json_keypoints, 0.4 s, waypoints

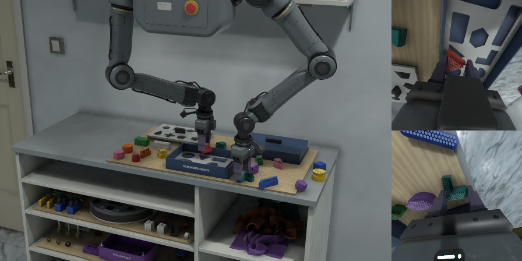R 112 -185 35, 0 0 -100, -97 25 0, 49. L 231 19 77, 0 0 -100, -100 -1 0, 47. Base. Camera -1766 -760 928, 87 36 -34, 38 -92 1
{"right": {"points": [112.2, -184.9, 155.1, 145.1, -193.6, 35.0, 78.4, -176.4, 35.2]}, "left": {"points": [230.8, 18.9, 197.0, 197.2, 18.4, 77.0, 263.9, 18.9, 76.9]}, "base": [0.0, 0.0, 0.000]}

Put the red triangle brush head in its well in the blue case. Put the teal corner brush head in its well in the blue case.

{"right": {"points": [112.2, -184.7, 155.1, 140.3, -192.2, 35.0, 83.2, -177.5, 35.2]}, "left": {"points": [231.8, 19.1, 178.0, 203.1, 18.7, 58.1, 259.9, 19.0, 57.9]}}
